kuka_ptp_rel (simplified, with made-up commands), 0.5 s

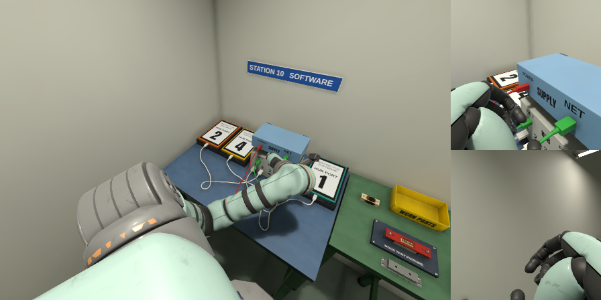R joints 14 49 -35 132 -6 -79 140, 474 -219 258, 77 34 -54, 61 -63 48, 14, tips 14 21 91, 14 58 91, 5 36 63. L joints 14 17 -13 116 96 131 -113, 464 334 185, 65 16 -74, 17 -98 -7, 14, tips 14 -21 91, 14 -58 91, 5 -36 60. Torso joints 335. Base. Head 55 42. Camera 62 68 671, 40 62 -68, 82 -57 -4

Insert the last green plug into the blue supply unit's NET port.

R: PTP_REL {A1 0.02, A2 0.02, A3 -0.01, A4 -0.13, A5 -0.02, A6 0.12, A7 0.03}
R: GRIP(13.5)
L: PTP_REL {A1 -15.05, A2 10.66, A3 -4.60, A4 17.76, A5 15.49, A6 -14.46, A7 4.10}
L: GRIP(14.1)
